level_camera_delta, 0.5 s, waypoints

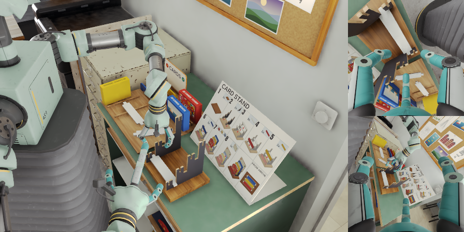R -89 651 548, 10 11 99, 96 -26 -7, 142, tips 0 -82 147, 71 41 147, -71 41 147. L -58 853 869, -4 100 -1, -85 -4 -52, 72, tips 0 44 146, 38 -22 147, -38 -22 146. Base. Camera 1017, 1 64 77, 100 -1 0

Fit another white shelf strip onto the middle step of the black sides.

R500500501500500500500t500500500m500500500 L389509683505497499501t500500500i500500500m500500500 B500500500
